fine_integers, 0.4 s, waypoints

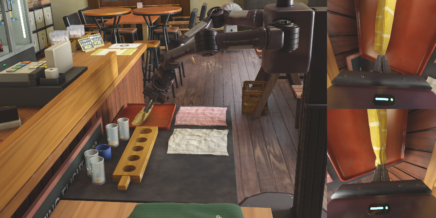R 682 -152 82, 50 1 -87, 87 2 50, 2. L 676 70 82, 50 1 -87, -87 -2 -50, 2. Base. Camera 278 1778 744, 17 -92 -35, -99 -16 -5
68203,-15182,8246,19012,19554,5235,203,67627,6957,8211,-19490,19014,-5072,200,0,0,0

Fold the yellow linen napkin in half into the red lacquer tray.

64563,-15298,3840,19013,19714,5197,0,63933,6919,3728,-19695,18934,-4968,0,-14,31,0
